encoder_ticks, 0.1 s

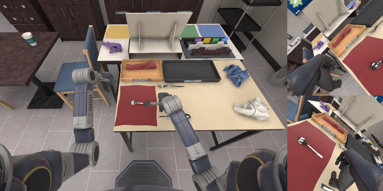R joints 27 5 -50 100 -11 -70 25, 464 -99 60, 0 0 -100, 100 -1 0, 12, tips 18 28 107, 18 66 108, 7 44 74, -10 40 66, -21 39 59. L joints 6 23 -3 91 11 -78 -14, 553 199 128, 0 -1 -100, -98 20 0, 37, tips 15 -21 125, 21 -73 125, 4 -73 125, -13 -73 122, -27 -76 109. Torso joints 708. Base. Head 0 56. Camera 104 0 707, 56 0 -83, 0 -100 0
2355,2108,1481,3188,1923,1255,2335,12,18,28,107,18,66,108,7,44,74,-10,40,66,-21,39,59,2122,2310,2015,3089,2168,1155,1893,37,15,-21,125,21,-73,125,4,-73,125,-13,-73,122,-27,-76,109,708,0,0,2048,2048,2686

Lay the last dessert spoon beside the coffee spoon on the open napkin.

2418,2032,1528,3231,1942,1286,2207,11,18,29,107,18,65,108,7,44,74,-10,40,66,-21,40,59,2122,2310,2015,3089,2167,1155,1893,37,15,-21,125,21,-72,125,4,-73,125,-13,-74,122,-27,-76,109,708,0,0,2048,2047,2686
